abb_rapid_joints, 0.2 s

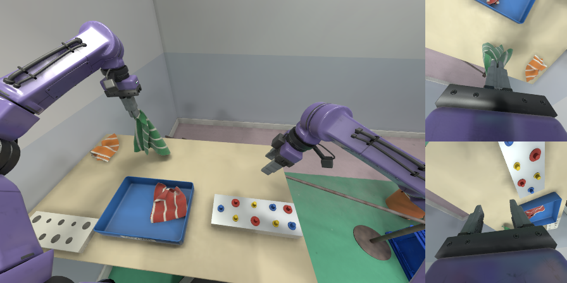R joints 87 63 114 122 -43 -107 27, 437 -170 1009, 13 31 -94, -92 39 0, 58. L joints 125 43 73 69 -18 -135 85, 560 314 1113, -1 -1 -100, -16 99 0, 2. Torso joints 676. Base. Head 3 44. Camera 132 4 1396, 72 4 -70, 5 -100 0
T_ROB_R: MoveAbsJ [86.9,63.5,113.5,121.7,-43.1,-107.5,27.4], vmax, fine, tool0;
T_ROB_R: g_MoveTo 58.4;
T_ROB_L: MoveAbsJ [125.5,43.5,72.9,69.5,-17.8,-135.5,85.1], vmax, fine, tool0;
T_ROB_L: g_MoveTo 2.4;
Set_torso [676.4];
Set_base [0.0,0.0,0.0];
Set_head [3.1,44.0];

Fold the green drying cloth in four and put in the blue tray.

T_ROB_L: MoveAbsJ [127.5,38.2,73.3,66.4,-12.2,-139.2,87.5], vmax, fine, tool0;
T_ROB_L: g_MoveTo 0.0;
Set_base [0.1,0.0,0.0];
